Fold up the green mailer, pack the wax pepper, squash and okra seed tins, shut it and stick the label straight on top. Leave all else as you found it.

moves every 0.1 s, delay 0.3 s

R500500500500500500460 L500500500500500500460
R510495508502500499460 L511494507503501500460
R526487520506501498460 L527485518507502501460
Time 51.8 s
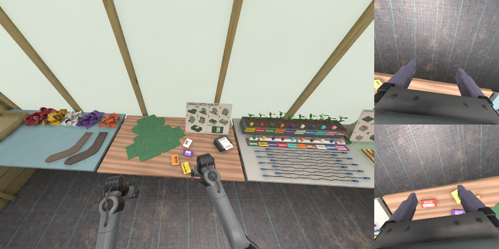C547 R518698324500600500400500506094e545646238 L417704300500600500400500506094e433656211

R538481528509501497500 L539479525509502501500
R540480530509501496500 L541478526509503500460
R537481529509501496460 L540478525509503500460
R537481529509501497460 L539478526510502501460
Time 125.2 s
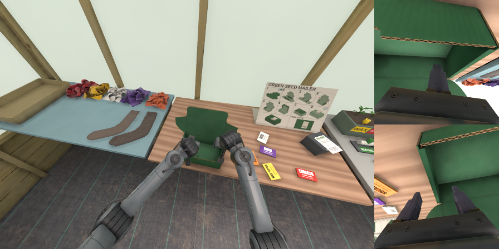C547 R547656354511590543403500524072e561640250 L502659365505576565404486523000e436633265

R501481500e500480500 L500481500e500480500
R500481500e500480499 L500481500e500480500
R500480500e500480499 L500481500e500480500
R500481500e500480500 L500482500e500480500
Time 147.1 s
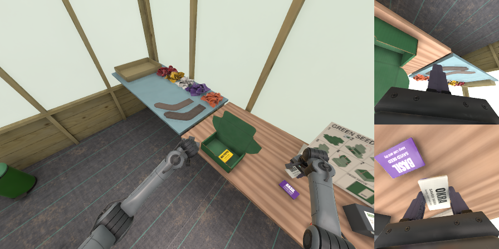C547 R654684330520598507468500595055e597628248 L502661365505576565404486524000e436633265

R500499500
hold
hold
hold
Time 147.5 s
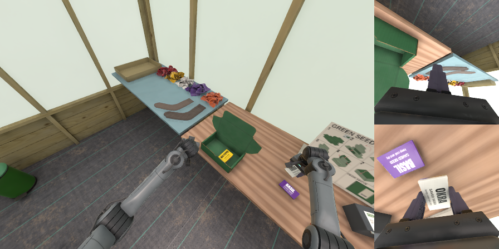C547 R654684330520598507468500595055e597628248 L502661365505576565404486524000e436633265

R479496497500497500500
R459491494500495500500
R451491492499495500500
R452490493499495500500
R454490495500495500500
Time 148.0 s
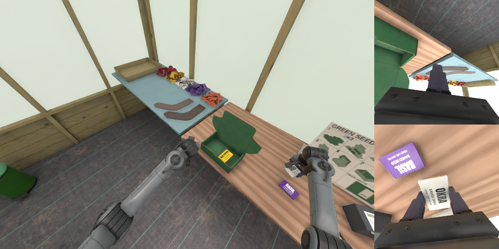C547 R645682329520598508464500593055e592634244 L502661365505576565404486524000e436633265

R454491496500495500500
R452492497499495501500
R450492500499495501500
R450493503500495500500
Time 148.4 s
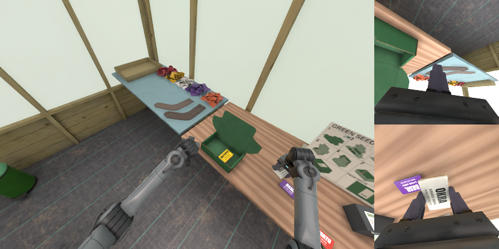C547 R627678327520598509458500591055e583642238 L502661365505576565404486524000e436633265

R452495505500495500500
R453497510500495500500
R455497516500495500500
R459498522500495501500
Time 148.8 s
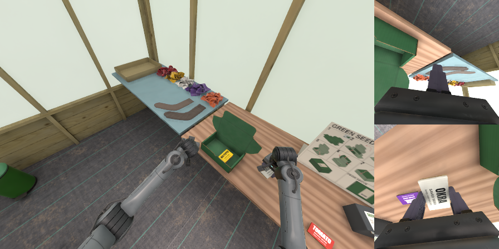C547 R605675327519598510451500587055e575646236 L502661365505576565404486524000e436633265

R464499526500495501500
R465500530500495500500
R466500533500495500500
R466500535500495500500
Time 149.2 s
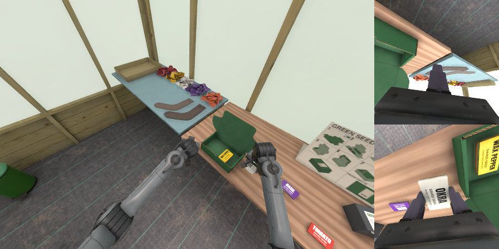C547 R583674336517598511443501582055e571643243 L502661365505576565404486523000e436633265

R467501535501495500500
R470506531501496501500
R475513525501496501500
R485527515
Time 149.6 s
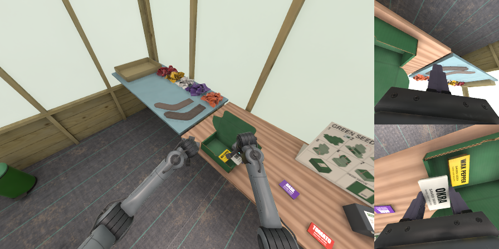C547 R568674352517598512437501578055e565634256 L502661365505576565404486523000e436633265

R495537506500499500500
R500532500
R500519499500500500517
R500508500
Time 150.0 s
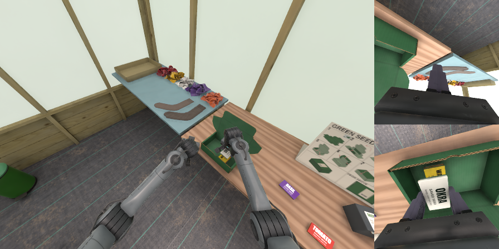C547 R561683359516598513435501576055e561629262 L502661365505576565404486523000e436633265

R500502500
hold
hold
hold
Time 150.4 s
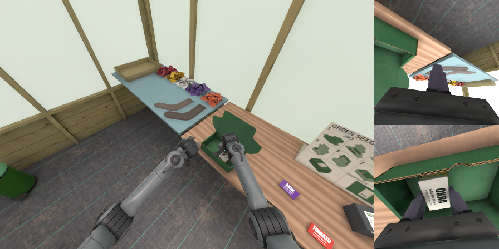C547 R561690359516598513435501576055e561629262 L502661365505576565404486524000e436633265

hold
hold
R500478500 L481500500499503499540
R499458501501499500484 L463499500499507497540
R495461501502496500500 L455499500499508496540
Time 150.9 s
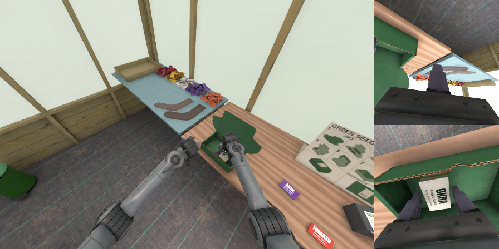C547 R561690359516598513435501576072e561629262 L502661365505576565404486524000e436633265

R491474499503492499500 L456499500499508497540
R491483499505488498500 L457500500498508497540
R490490500506486498500 L457500500498508497540
R488493500506485499500 L457499500499508497527
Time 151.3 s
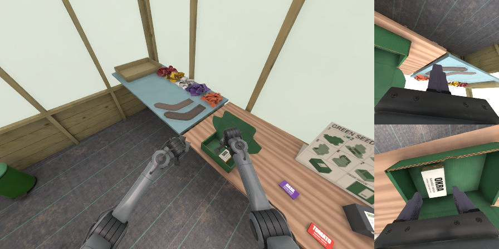C547 R560676359516597516431499573058e562630260 L486661365515576563406491533008e431641256

R486494500506484499500 L456499500499507497500e503500500
R486494500507483498500 L456500500498507497500e502495507
R486494500507484498500 L460499500498507497500e501492512
R486494500507484499500e502507492 L477499500499505498500
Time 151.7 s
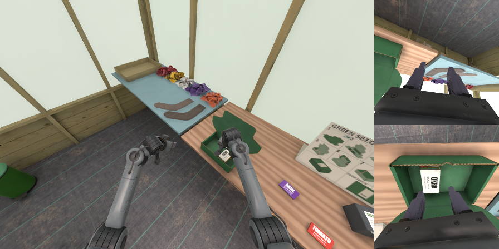C547 R555671359513595528417495555056e561635255 L467660365526577559411496545056e432643253

R486494500507484499500e502506492 L493499500
R488493500506484498500 L500500500
R486494499506484498500
R485493499507484499500
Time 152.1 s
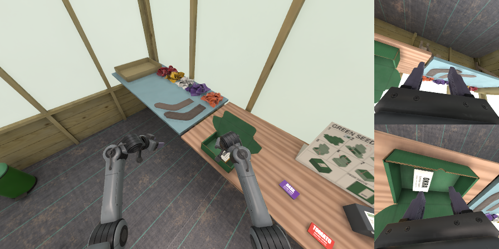C547 R548668359507591541406493532056e562639251 L453660365534576555415500552056e433641256

R485493499507484499500
R486494499507484498500
R486494499506484498500
R485494499506484499500
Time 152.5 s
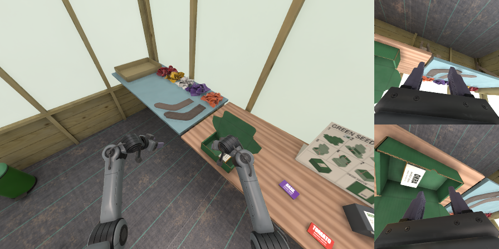C547 R541665359496586552400493504056e562642247 L453660365533577555415500552056e432641256

R484493499507484499500
R485493499507484499500
R486494498506485499500
R492496499504491499500
